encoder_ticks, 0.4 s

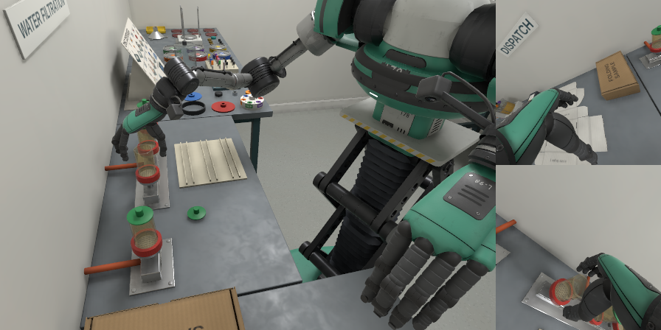R joints 29 35 -20 99 13 -85 40, 554 -322 144, -1 -9 -100, 92 -39 2, 75, tips 15 3 124, 20 92 127, 4 95 125, -12 94 121, -28 97 106. L joints 102 82 -93 130 66 -69 52, 440 270 287, 1 0 -100, -100 0 -1, 96, tips 15 12 123, 21 -106 124, 4 -106 125, -13 -107 122, -28 -104 102. Torso joints 326. Camera 714 330 585, -48 -64 -60, -82 57 3
2380,2451,1819,3176,2198,1076,2504,75,15,3,124,20,92,127,4,95,125,-12,94,121,-28,97,106,3204,2985,992,3527,2796,1260,2642,96,15,12,123,21,-106,124,4,-106,125,-13,-107,122,-28,-104,102,326

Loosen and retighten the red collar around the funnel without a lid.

2344,2443,1796,3129,2170,1154,2530,66,15,6,124,21,87,126,4,87,125,-12,88,121,-27,90,109,3203,2985,991,3527,2795,1262,2642,96,15,12,123,21,-106,124,4,-106,125,-13,-107,122,-28,-104,102,327
